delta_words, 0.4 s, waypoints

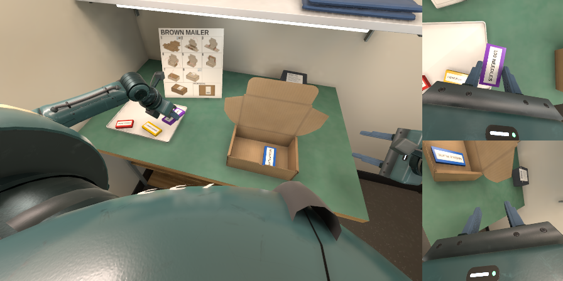R 409 372 261, -14 64 76, 19 -73 65, 51. L -155 468 474, 25 89 39, 84 0 -54, 44. Base. Head 24 53. Camera 569, 0 80 60, 100 0 0

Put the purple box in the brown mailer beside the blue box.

R right 0 tipaway 0 L right 126 up 15 near 70 tipnear 3 ccw 7 tipleft 1 close 10 B500500500
